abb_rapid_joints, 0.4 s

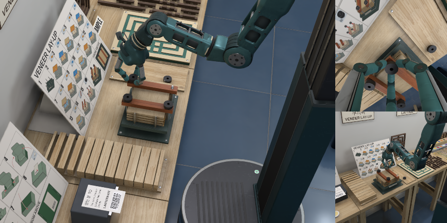R joints 15 9 95 13 -67 160, 488 -83 131, 0 0 -100, -100 -8 0, 25, tips 0 -20 152, 18 10 152, -18 11 152. Torso joints 828. Base. Camera 479 1251 1487, -6 -66 -75, -100 1 7
MoveAbsJ [14.7,8.9,95.4,13.2,-66.5,159.7], vmax, fine, tool0;
g_MoveTo 25.0;
Set_thumb [0.0,-20.1,151.9];
Set_index [18.2,10.5,152.1];
Set_middle [-18.4,10.6,151.8];
Set_torso [828.5];
Set_base [0.0,0.0,0.0];

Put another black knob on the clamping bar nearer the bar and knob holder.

MoveAbsJ [14.0,8.7,95.5,10.4,-65.6,164.1], vmax, fine, tool0;
g_MoveTo 29.2;
Set_thumb [0.0,-23.1,152.3];
Set_index [19.9,11.9,152.4];
Set_middle [-20.5,12.2,152.1];
